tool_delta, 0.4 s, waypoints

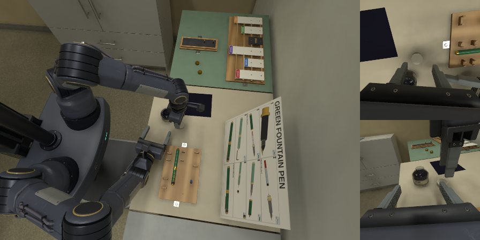R -128 822 315, 27 31 91, 96 0 -28, 88. L -33 815 364, 0 100 -5, -33 -5 -94, 56. Base. Camera 895, -4 91 41, 100 4 0

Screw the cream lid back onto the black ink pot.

R500501508500500500500 L497491566505499493500 B500500500
